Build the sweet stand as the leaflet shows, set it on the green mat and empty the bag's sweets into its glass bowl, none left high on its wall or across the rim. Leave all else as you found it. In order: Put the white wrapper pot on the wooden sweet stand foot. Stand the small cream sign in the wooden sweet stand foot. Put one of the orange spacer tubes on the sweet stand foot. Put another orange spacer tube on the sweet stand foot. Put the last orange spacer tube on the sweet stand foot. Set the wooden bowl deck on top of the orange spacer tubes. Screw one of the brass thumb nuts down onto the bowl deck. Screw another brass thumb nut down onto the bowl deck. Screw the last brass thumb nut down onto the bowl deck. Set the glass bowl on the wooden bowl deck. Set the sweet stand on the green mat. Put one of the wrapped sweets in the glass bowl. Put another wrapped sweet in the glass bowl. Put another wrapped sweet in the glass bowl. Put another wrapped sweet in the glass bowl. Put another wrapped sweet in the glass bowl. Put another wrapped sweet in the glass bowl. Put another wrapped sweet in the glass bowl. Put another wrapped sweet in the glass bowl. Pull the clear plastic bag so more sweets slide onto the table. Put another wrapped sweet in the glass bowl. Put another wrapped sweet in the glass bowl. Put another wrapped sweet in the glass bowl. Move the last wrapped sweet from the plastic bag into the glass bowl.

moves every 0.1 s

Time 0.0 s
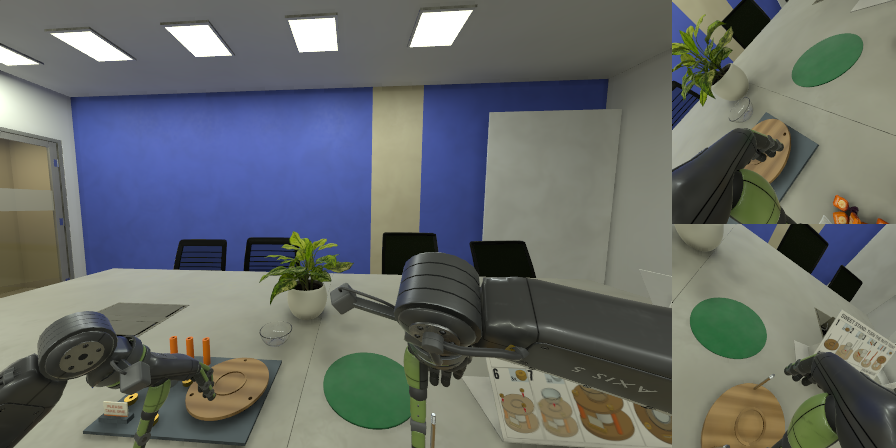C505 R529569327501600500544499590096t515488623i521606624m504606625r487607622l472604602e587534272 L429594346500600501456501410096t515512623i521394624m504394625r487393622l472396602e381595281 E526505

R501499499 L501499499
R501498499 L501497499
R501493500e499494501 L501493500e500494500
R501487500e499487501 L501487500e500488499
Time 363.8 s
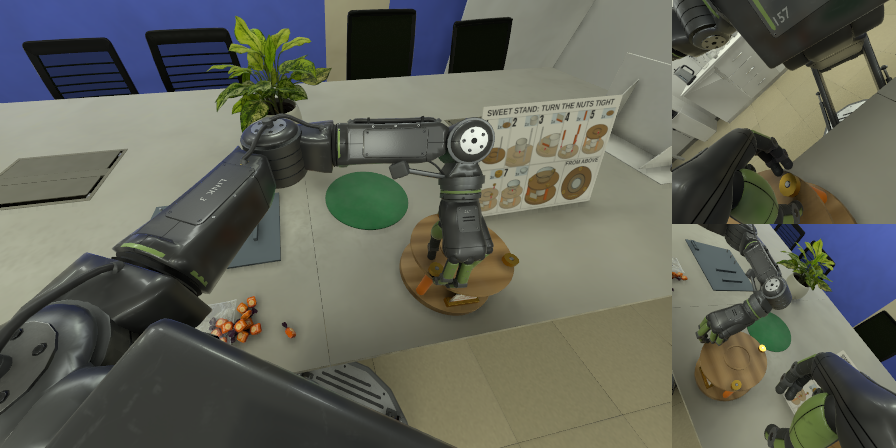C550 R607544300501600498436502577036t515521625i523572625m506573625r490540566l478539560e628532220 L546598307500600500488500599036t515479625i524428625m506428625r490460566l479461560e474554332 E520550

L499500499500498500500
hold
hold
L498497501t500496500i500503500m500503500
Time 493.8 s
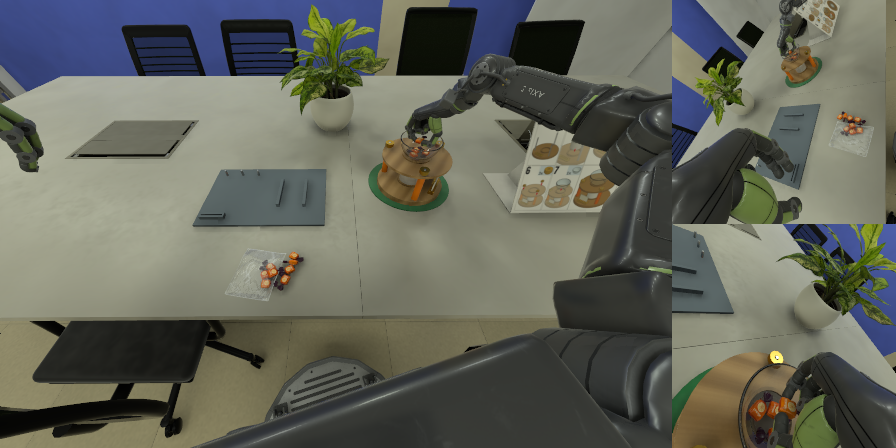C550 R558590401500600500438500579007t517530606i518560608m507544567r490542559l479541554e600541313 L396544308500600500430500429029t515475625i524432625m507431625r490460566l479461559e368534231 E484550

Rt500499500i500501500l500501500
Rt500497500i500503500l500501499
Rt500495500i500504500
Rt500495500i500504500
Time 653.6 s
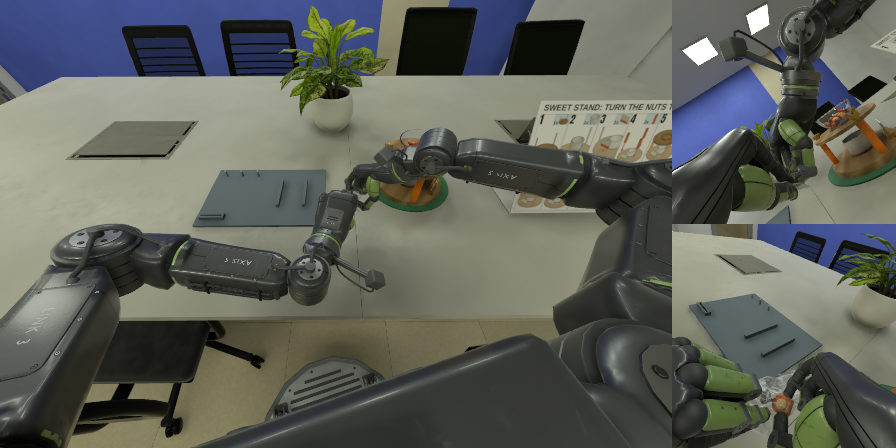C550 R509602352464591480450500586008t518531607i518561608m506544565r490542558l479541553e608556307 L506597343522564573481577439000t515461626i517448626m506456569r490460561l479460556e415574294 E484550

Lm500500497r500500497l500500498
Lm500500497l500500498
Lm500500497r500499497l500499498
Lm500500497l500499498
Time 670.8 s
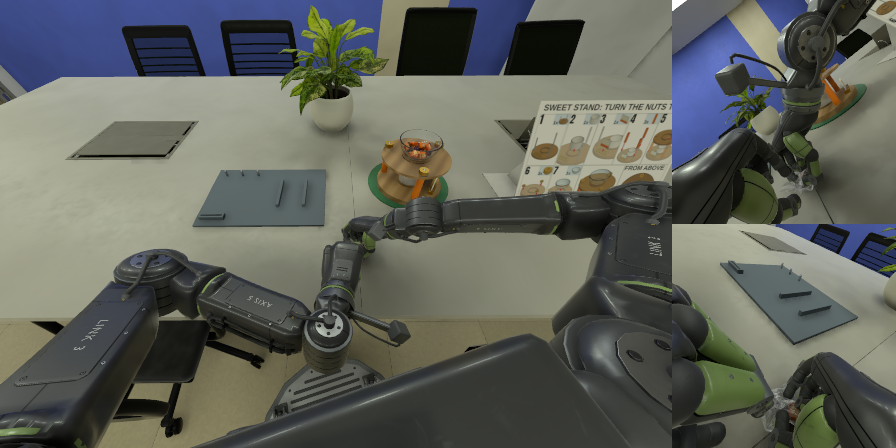C550 R509629334472594480442500582003t518534605i518561606m506543573r490540565l479539558e608564305 L507615319510583555487556418011t515472625i516434625m506457574r490460566l478461559e425588292 E484550

R499499499m500500497r500500497l501500497
Rt500503499i500497499m500500497r500500497
Rt500503499m500500497r500500497l501500498
Rm500500497r500500497l500500498
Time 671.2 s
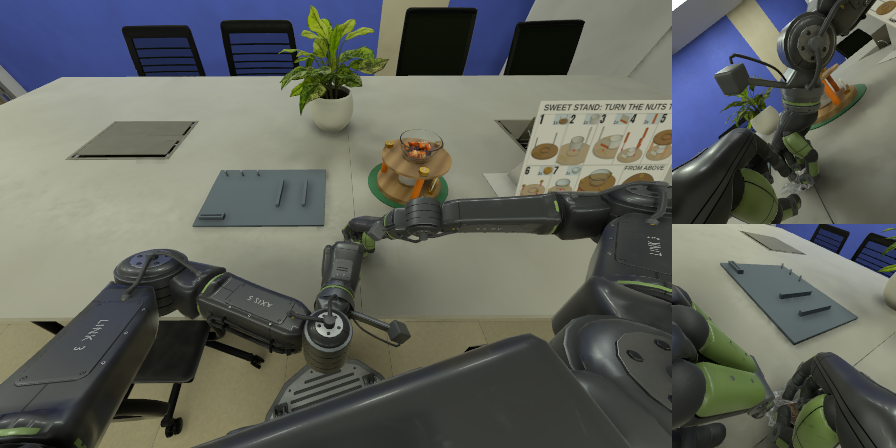C550 R509628334472594480442500582000t518538604i519557605m506543569r490540561l480539555e608564305 L507615319510583555487556418011t515472625i516434625m506457574r490460566l478461559e425588292 E484550

Rt500502500i500498500m500500497l500500498
Rt500500501i500499501m500500497r500500497l500500498
Rt500500501r500501498l500501498
Rm500501499l500501499
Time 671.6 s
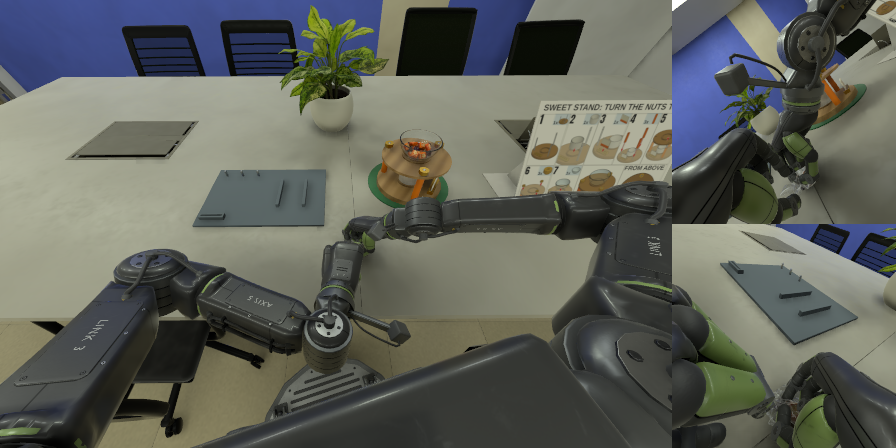C550 R509629334472594480442500582000t518538605i519556606m506543565r491540558l479540552e608564305 L507615319510583555486556418011t515472625i516434625m506457574r490460566l478461559e425588292 E484550

Ri500500501m500501501r499502500l500501500
Rm500501502r499501502l500500502
Rm500500503r499500503l500500503
Rt500499501m500499504r500500503l500500503
Rr500500503l500500503
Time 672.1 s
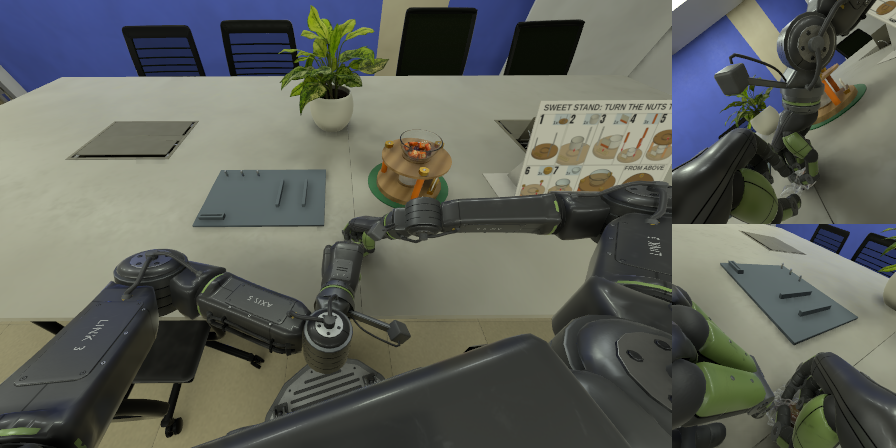C550 R509628334472594480442500582000t518538605i519556607m507544568r490541561l478540555e608564305 L507615319510583555487556418011t515472625i516434625m506457574r490460566l478461559e425588292 E484550

Rm500500503
Ri500501500m500500502r500499502
Rm500500502r500499502l501499501 L499500499t500499500
Rt499500500 L496503501501501500500t500494499i500504499m500500499r500500499
Rm500500501l501500501 L492506502t500499500i499500500m499500500r499500500
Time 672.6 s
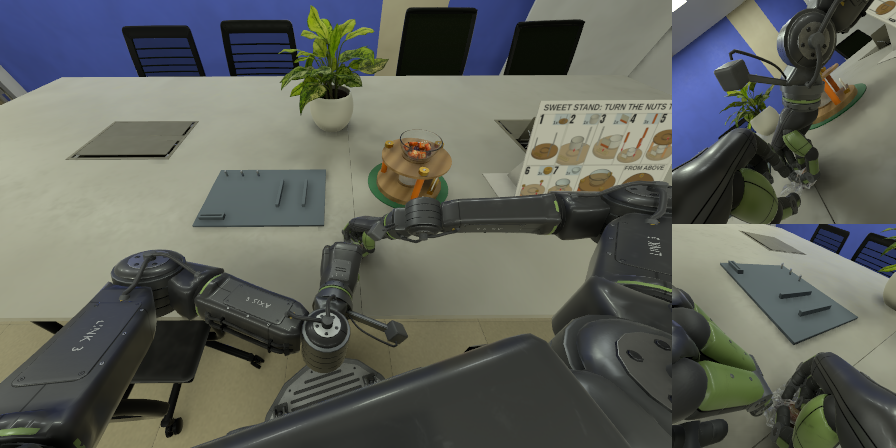C550 R509629334472594480442500582000t518538606i519557607m507543572r490540564l479539558e608564305 L506616320510583555486556419008t515469624i516436625m506457574r490460566l478461559e424588292 E484550

Rm500500501l500500501 L491508503502502499500t500495499i500504499m500500499r500500499
Rr500500501 L491509503502502499500t500502500i500500501m500500501r500500501
L491508503
L492507502501501500500
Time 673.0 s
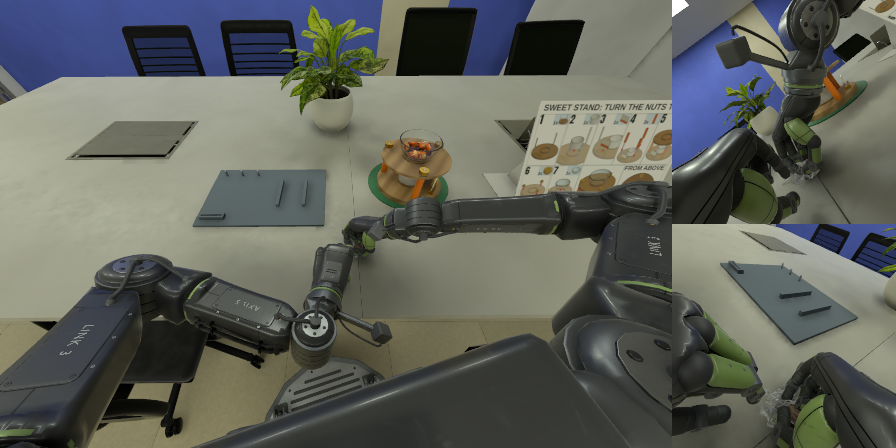C550 R509629334472594480442500582000t517538606i519557607m507543572r490540565l478539558e608564305 L502620322512581557485558420008t515470624i515436626m506457574r490460566l478461559e419589290 E484550

L495504501
hold
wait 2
L501500501
L502501503
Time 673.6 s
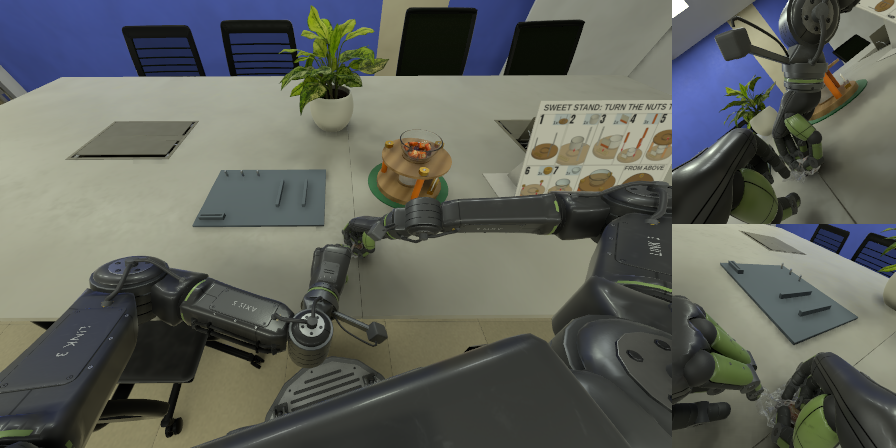C550 R509629334472594480442500582000t517538606i519557607m507543572r490540565l478539558e608564305 L502621322512581557484558420009t515470624i516436626m506457574r490460566l478461559e417589289 E484550

L502502504
Rm500500501 L502501504e502497502
L501501504e502497502
L501501504e502498502
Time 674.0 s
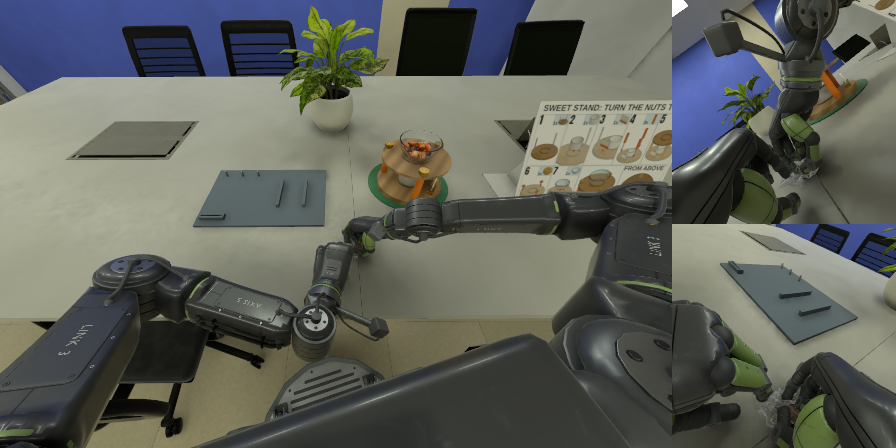C550 R509629334472594480442500582000t517538606i519557607m507543573r490540565l478539558e608564305 L503622324512581557484558420009t515470624i516436626m506457574r490460566l478461559e418588290 E484550

L502501504
L502499504
L502499504
L502499504
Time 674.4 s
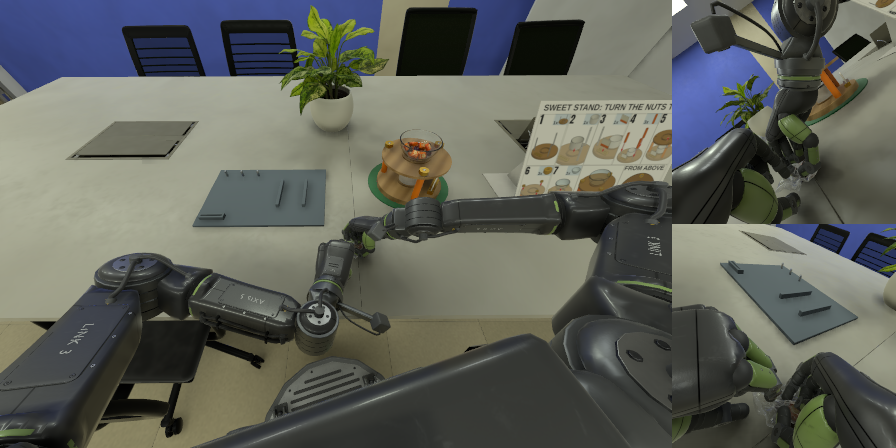C550 R509629334472594480442500582000t517538606i519557607m507543573r490540565l478539558e608564305 L504622327512581557484558420009t515470624i516436626m506457574r490460566l478461559e419588290 E484550

L502499504
L502499505
L502499505
L502498504
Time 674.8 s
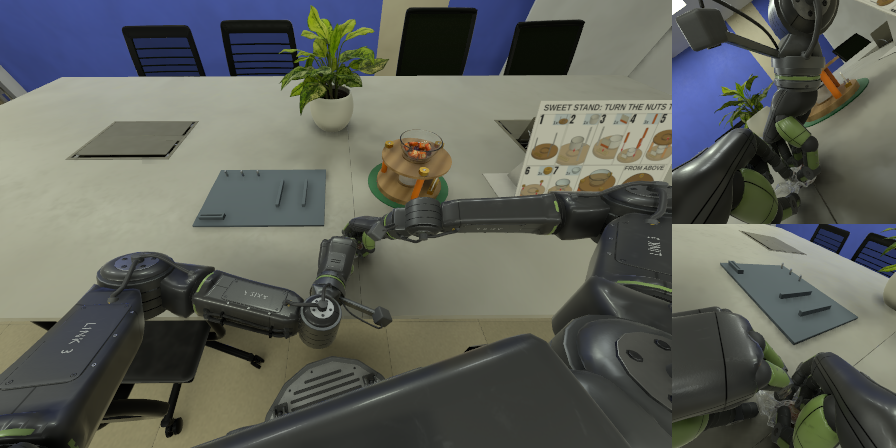C550 R509629334472594480442500582000t517538606i519557607m507543573r490540565l478539558e608564305 L505623329512581557484558420009t515470624i516436626m506457574r490460566l478461559e420588291 E484550

L501498502
hold
hold
Lt500498500i500504500
Lt500495500i500506500
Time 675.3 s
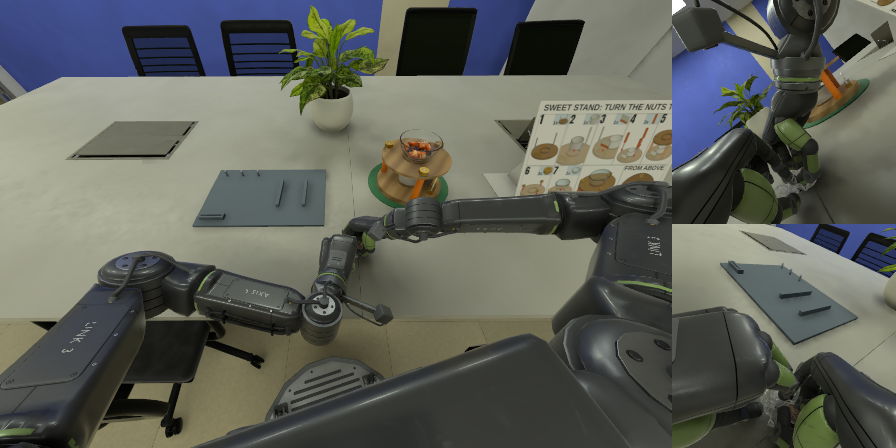C550 R509629334472594480442500582000t517538606i519557607m507543573r490540565l478539558e608564305 L505622330512581557484558420009t515470624i516436626m506457574r490460566l478461559e420588291 E484550

L499500499i501507500
Lt500496500i501507499
Lt500496500i501507500
Lt500496500i501506500
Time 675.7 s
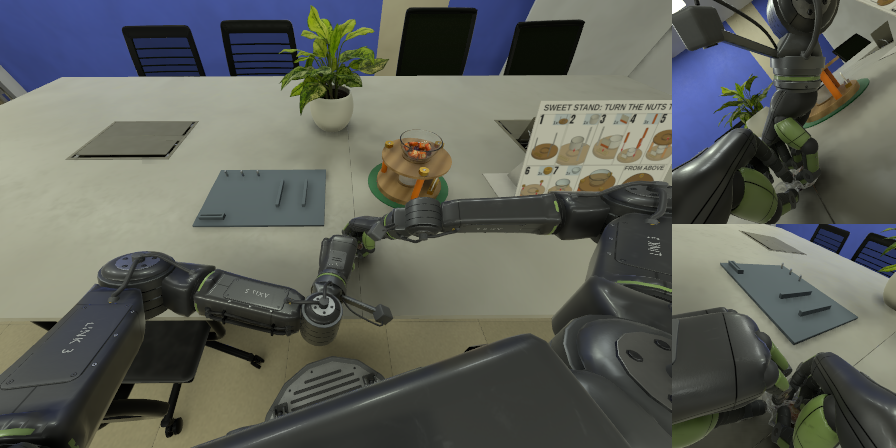C550 R509629334472594480442500582000t517538606i519557607m507543573r490540565l478539558e608564305 L505622330512581557484558420000t515465624i516445626m506457574r490460566l478461559e420588291 E484550

Lt500496500i501506499
Lt500495500i501507498
Lt500495500
Lt500494500
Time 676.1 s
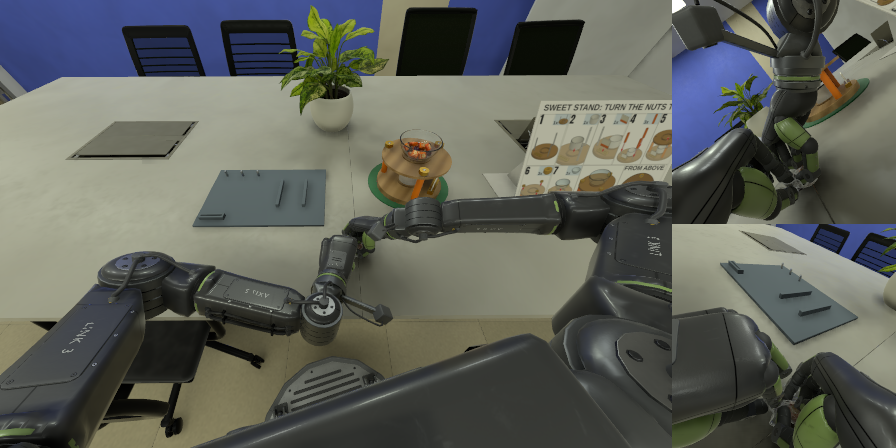C550 R509629334472594480442500582000t517538606i519557607m507543573r490540565l478539558e608564305 L505623330512581557484558420000t515463625i517448626m506457574r490460566l478461559e420588291 E484550

Lt500492499
Lt501489497i501509497m500500499r500500499
Lt502477491i503521491m500500497r500500497l501500498
Lt504467484i506532483
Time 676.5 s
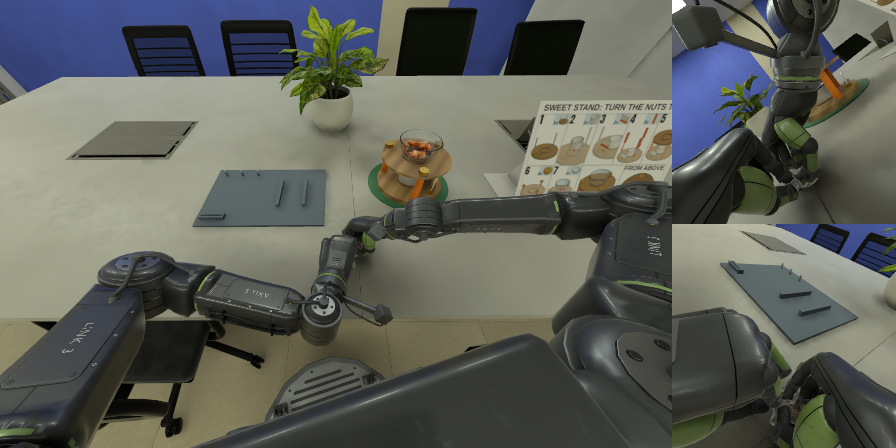C550 R509629334472594480442500582000t517538606i519557607m507543573r490540565l478539558e608564305 L505623330512581557484558420000t515461626i517448626m506457573r490460565l479461558e420588291 E484550

Lt504466483i506533482m500500497r500500497l501499497
Lm500500497r500500497
Lm500500497r500500497l500500498
L499500499i506532482m500500497r500500497l500500498
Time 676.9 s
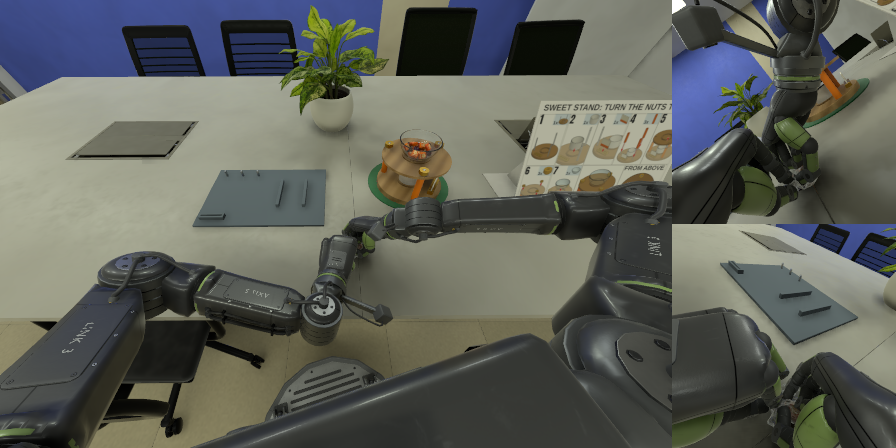C550 R509629334472594480442500582000t517538606i519557607m507543573r490540565l478539558e608564305 L505623330512581557484558420000t515462625i517449626m506456569r490460561l479460555e420588291 E484550

L499501498m500500497r500500497l500500498
Lm500500497l500499498
L500500499m500500497r500499497l500499498
Lm500500497l500499498
Ll500499498
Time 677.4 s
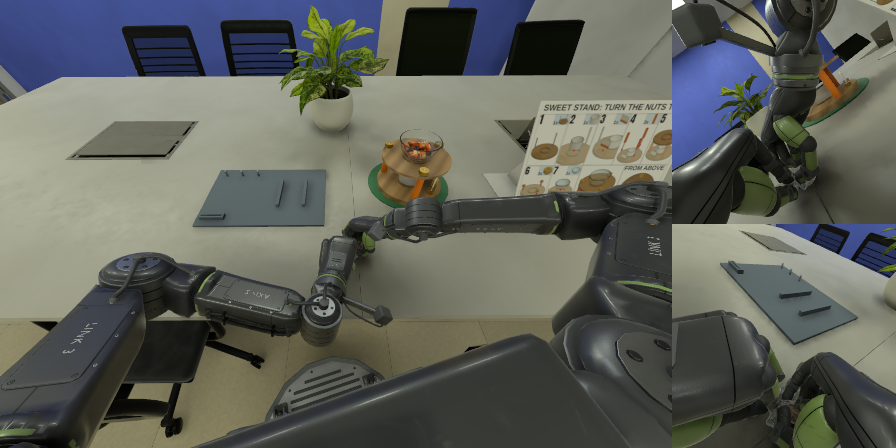C550 R509629334472594480442500582000t517538606i519557607m507543573r490540565l478539558e608564305 L505623330512581557484558420000t515462625i517449626m506456565r490459558l478459552e420588290 E484550

L499499499m500499498r500499499
hold
Lm500499499r499499499
R500499500 Lr499499499
R501499502 Lr499498499
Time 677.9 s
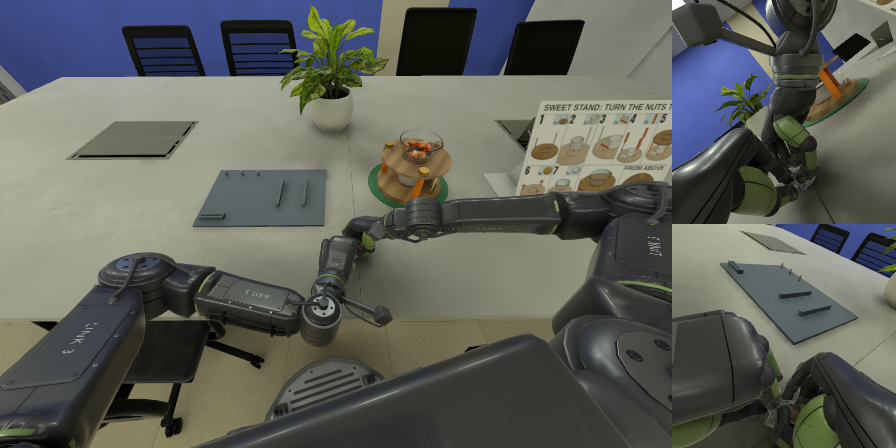C550 R509629334472594480442500582000t517538606i519557607m507543573r490540565l478539558e608564305 L505623330512581557484558420000t515462625i517449626m506455563r490458556l478458551e420588290 E484550

R502499503
R502499504
R502499504
R502500504i500500501
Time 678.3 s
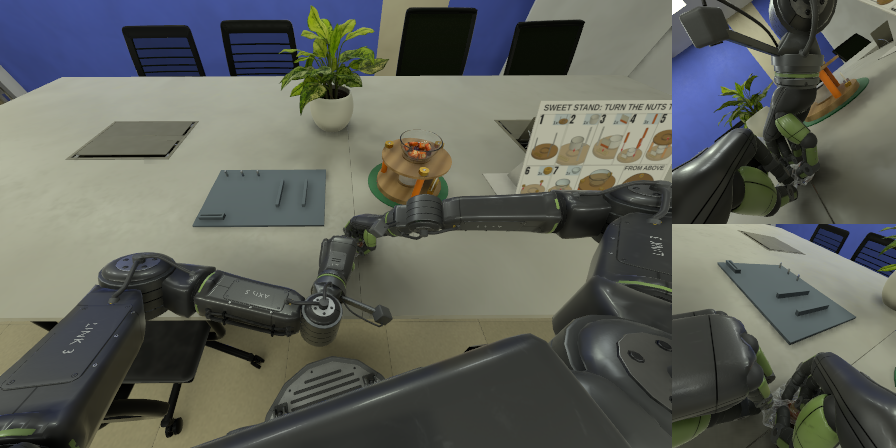C550 R510629336472594480442500582000t518537606i519557607m507543573r490540565l478539558e608564305 L505623330512581557484558420000t515462625i517449626m506455563r489457556l478458551e420588290 E484550

R503500503
R503500503
R503500504
R503500505
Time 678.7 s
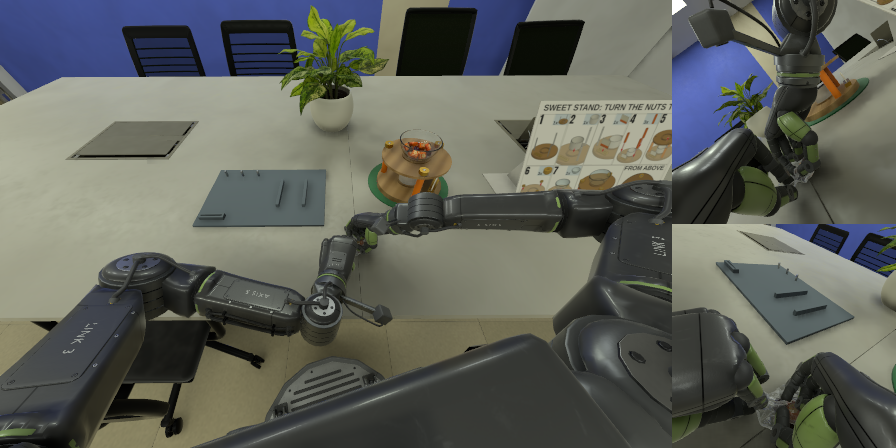C550 R511629337472594480442500581000t518536606i519557608m507543573r490540565l478539558e609563305 L505623330512581557484559420000t515462625i517449626m506455563r489457556l478458551e420588291 E484550

R504500505
R504500505
R504500505
R504500505
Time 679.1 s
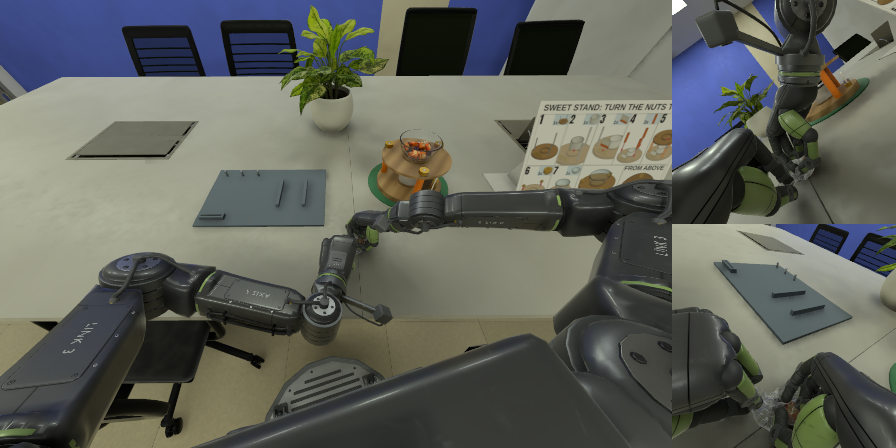C550 R512628339472594480442500581000t519535607i519557608m507543573r490540565l478539558e609563305 L505623330512581557484559421000t515462625i517449626m506455563r489457556l478458551e420588291 E484550

R504501506
R499499499500500500500 L499499499500500500500
R499500497
hold
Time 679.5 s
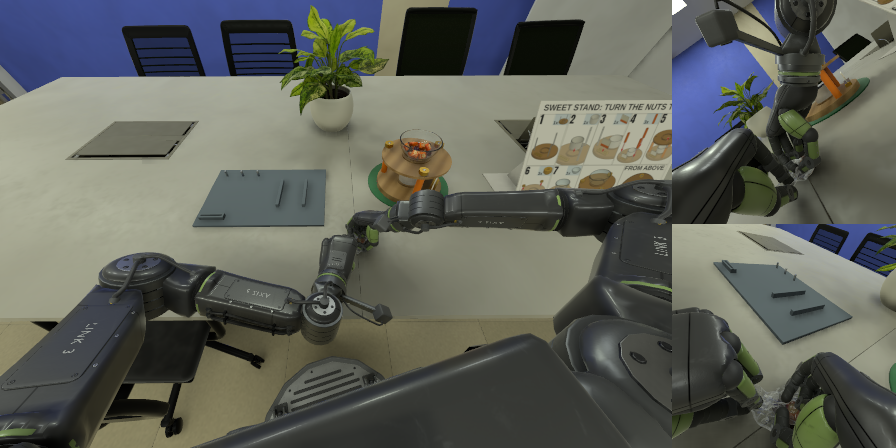C550 R512628339472594480442500581000t518536607i519558608m507543573r490540565l478539558e609563305 L505623330512581557484559421000t515462625i517449626m506455563r489457556l478458551e420588290 E484550

hold
hold
hold
hold
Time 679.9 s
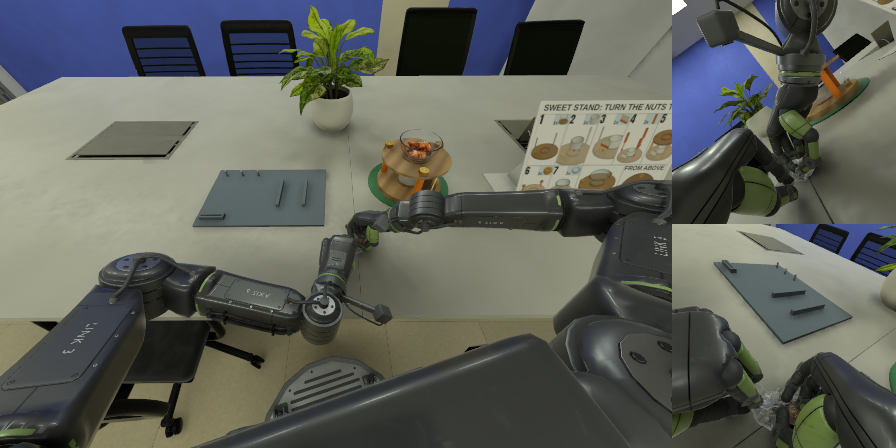C550 R512629339472594480442500581000t518536607i519558608m507543573r490540565l478539558e609563305 L505623330512581557484559421000t515462625i517449626m506455563r489457556l478458551e420588290 E484550

R501500501
R502500502
R503499503
R503499504
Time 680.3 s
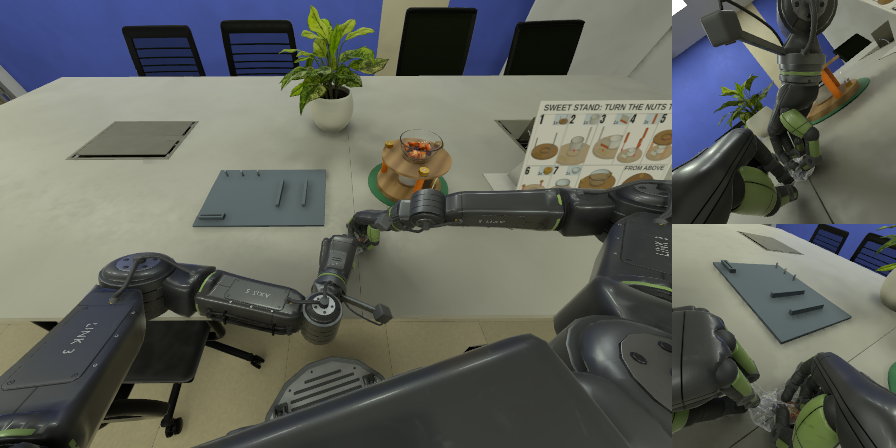C550 R512628340472594479442500581000t518536606i519558608m507543573r490540565l478539558e609563305 L505623330512581557484559421000t515462625i517449626m506455563r489457556l478458551e420588290 E484550

R503500504
R504500505
R504500505
R504500505
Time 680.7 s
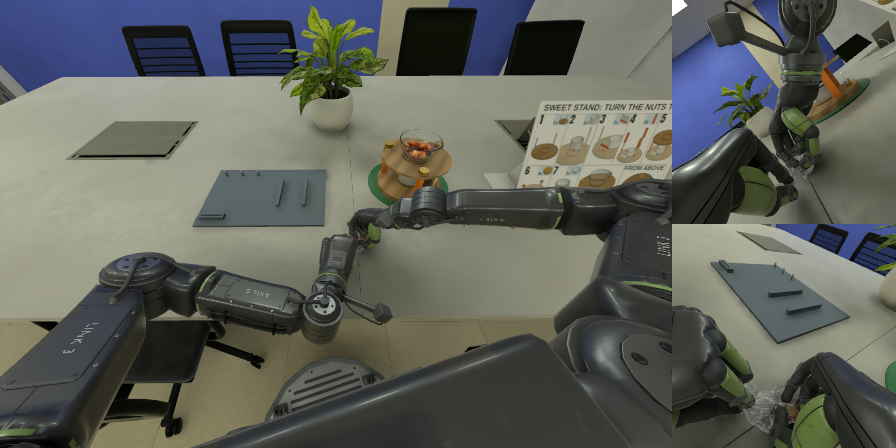C550 R513628341472594479442500581000t520535607i519558608m507543573r490540565l478539558e609562305 L505623331512581558484559421000t515462625i517449626m506455563r489457556l478458551e420588291 E484550

R505500505t498502499
R505500506
R505501506
R504501506 L499499497
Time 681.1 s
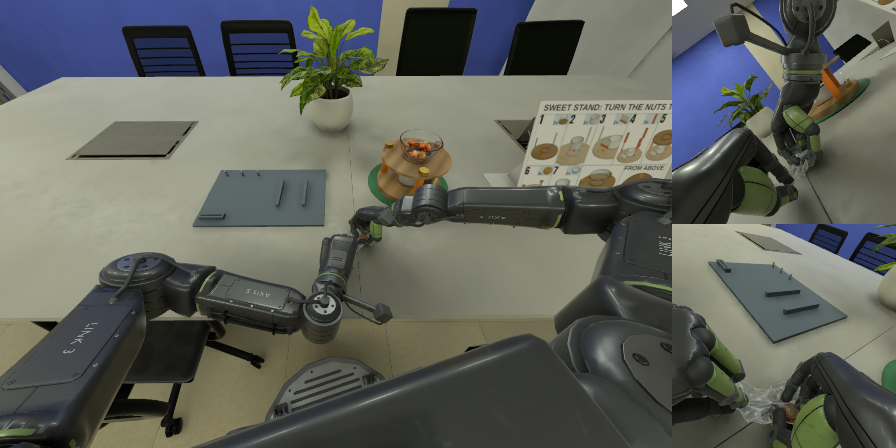C550 R514628343472594479441500581002t521533608i519558608m507543573r490540565l478539558e609562304 L505623331512581558484559421000t515462625i517449626m506455563r489457556l478458551e420588291 E484550

R505501506
R505501506
R505501506
R505501506
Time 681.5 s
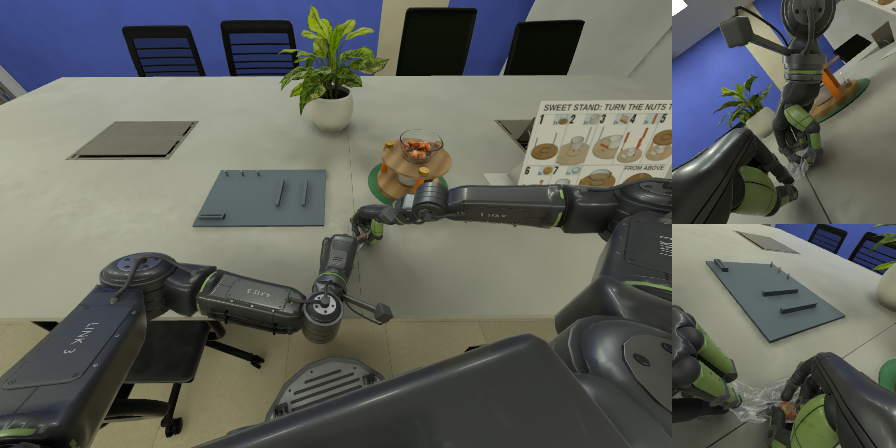C550 R515628344472594479441500581004t522532608i519559609m507543573r490540565l478539558e610562304 L505623331512581558484559421000t515461625i517448626m506455563r489457556l478458551e420588291 E484550

R505500507
R506500507
R506501507501501499500
R506501507
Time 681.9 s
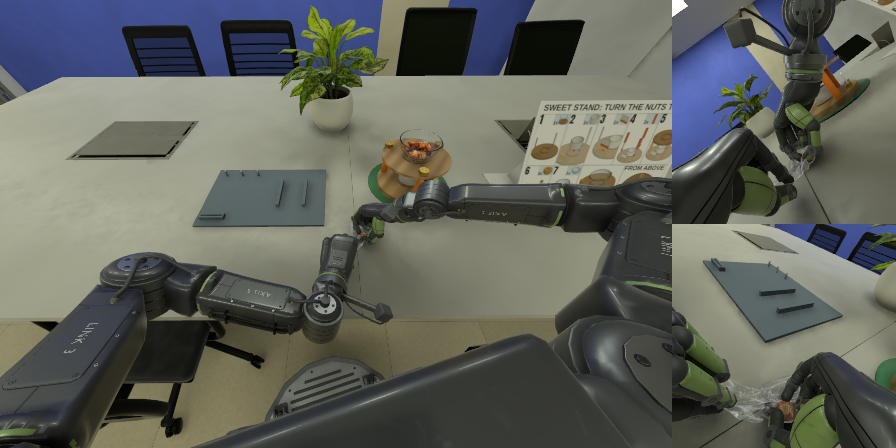C550 R516628346472594480442500581005t523532609i519559609m507543573r490540565l478539558e610562304 L506623331512581558484559421000t515460625i517447626m506455563r489457556l478458551e420588291 E484550

R506501507
R506501507
R505501506
hold
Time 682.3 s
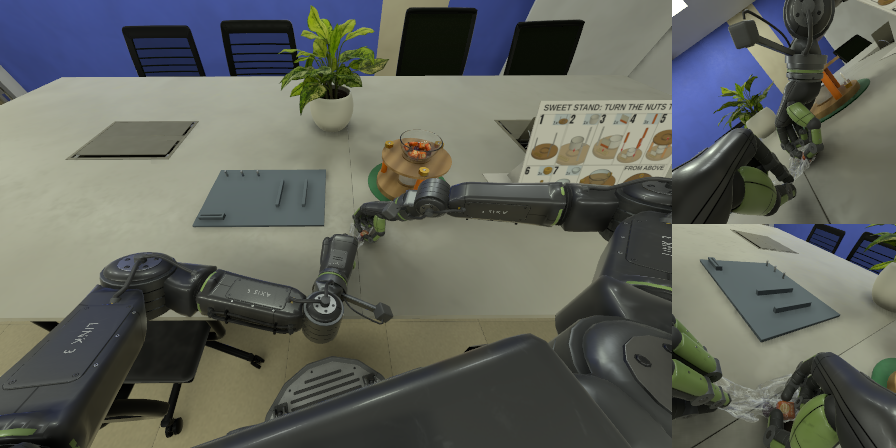C550 R517628347472594480442500581005t523531609i519559609m507543573r490540565l478539558e610561304 L506623331512581558484559421000t514459625i517446626m506455563r489457556l478458551e420588291 E484550

hold
hold
R501501500t496506498
R499500497t496504498i500499499
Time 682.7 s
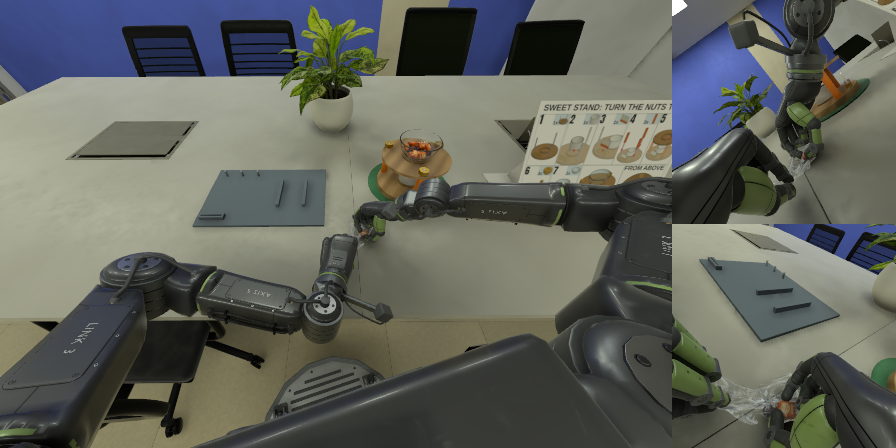C550 R517628347472594480442500581005t523531609i519560609m507543573r490540565l478539558e610562304 L505623331512581558484559421000t514458624i517446626m506455563r489457556l478458551e420588291 E484550

R498499495t496499500i499504499r500500501l501500501
R498498495t496494499i499509499m500500501
R498495497t496492500i499509499
R498491497t497492499i499507499
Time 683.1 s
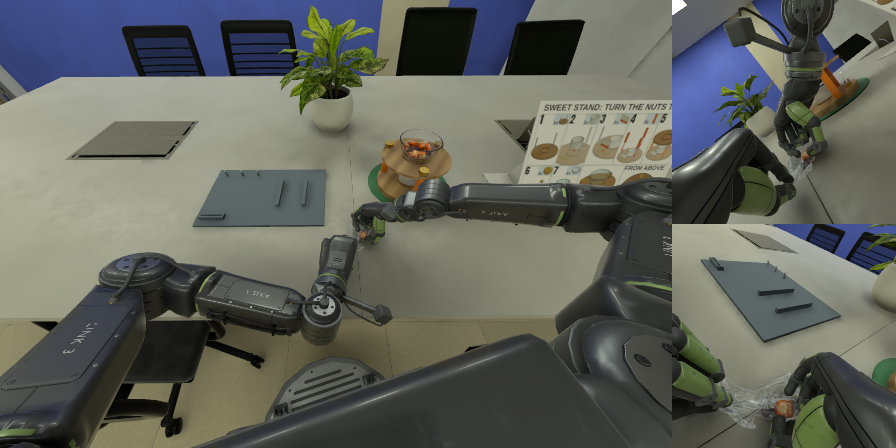C550 R516627346472594480442500582015t518526608i518568608m507543574r490540566l479539559e610562304 L505623330512581557484559421000t514459624i517446626m506455563r489457556l478458551e420588290 E484550

R499486499t498497499i499503500
R500484500t499500498
R501483501
R501485501i500499500
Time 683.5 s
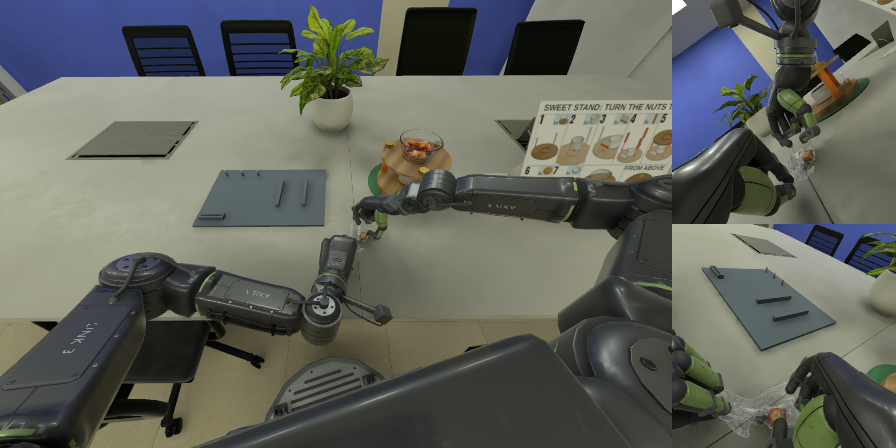C550 R517621346472594480442500582017t517524606i517570608m507543574r490540566l479539559e611560303 L505623330512581557484559420000t514458624i517446626m506455563r489457556l478458551e420588290 E484550

R500491501
R499496500
hold
hold
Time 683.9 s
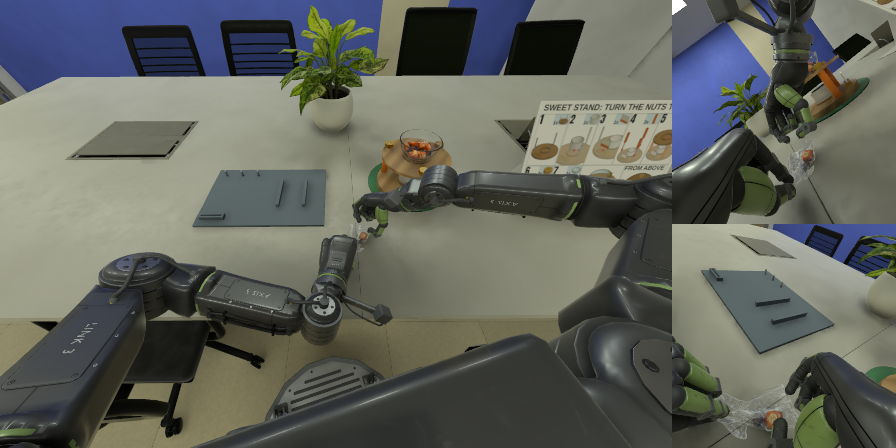C550 R517620346472594480442500582017t517524606i517569608m507543574r490540566l479539559e611559303 L505623330512581557484559420000t514458624i517446626m506455563r489457556l478458551e420588290 E484550

hold
hold
hold
hold
hold
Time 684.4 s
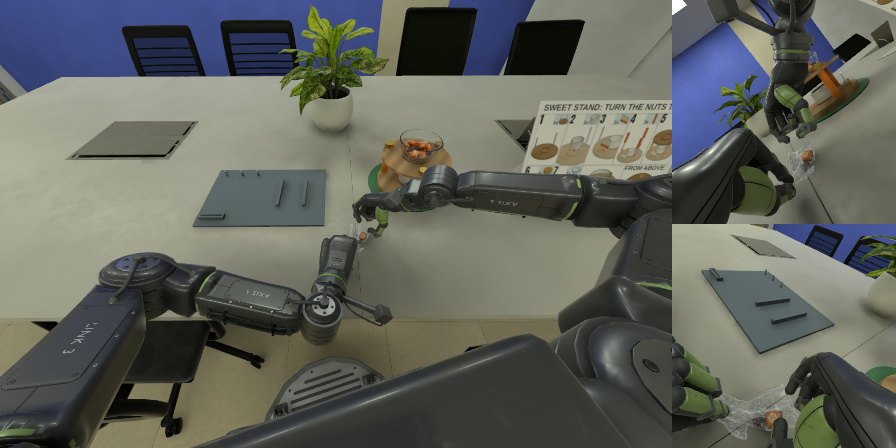C550 R517620346472594480442500582017t517524606i517569608m507543574r490540566l479539559e611559303 L505623330512581557484559421000t514458624i517446626m506455563r489457556l478458551e420588290 E484550

hold
hold
hold
hold
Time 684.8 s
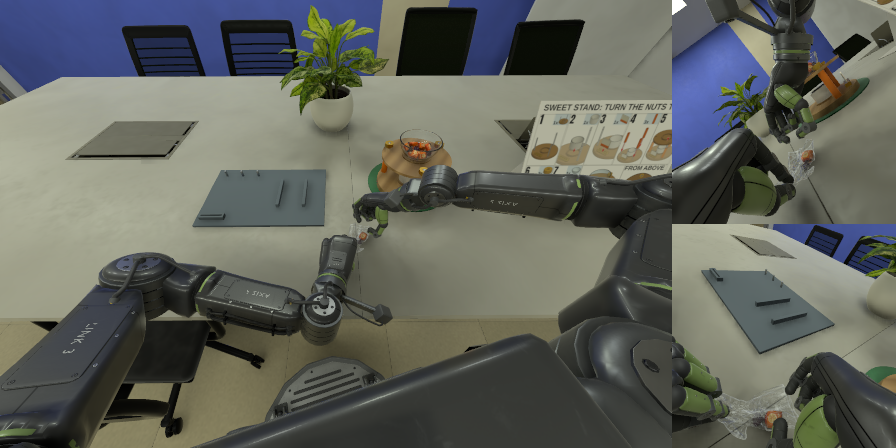C550 R517620346472594480442500582017t517524606i517569608m507543574r490540566l479539559e611559303 L505623330512581557484559421000t514458624i517446626m506455563r489457556l478458551e420588290 E484550

hold
hold
hold
hold
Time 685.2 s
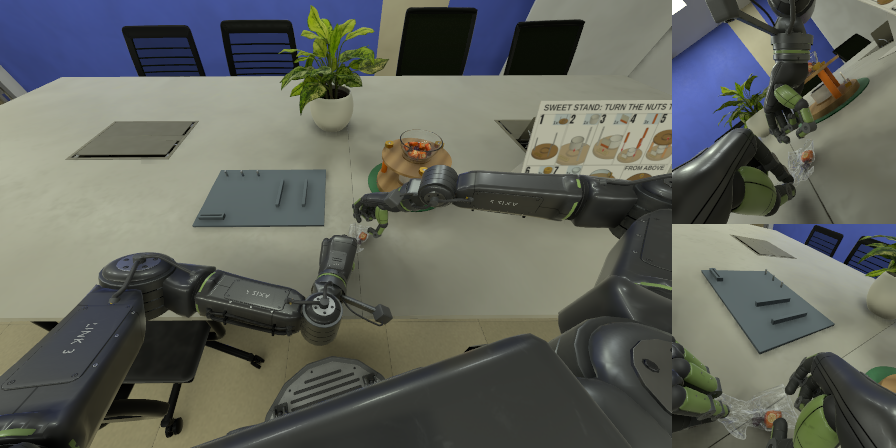C550 R517620346472594480442500582017t517524606i517569608m507543574r490540566l479539559e611559303 L505623330512581557484559421000t514458624i517446626m506455563r489457556l478458551e420588290 E484550

hold
hold
hold
hold
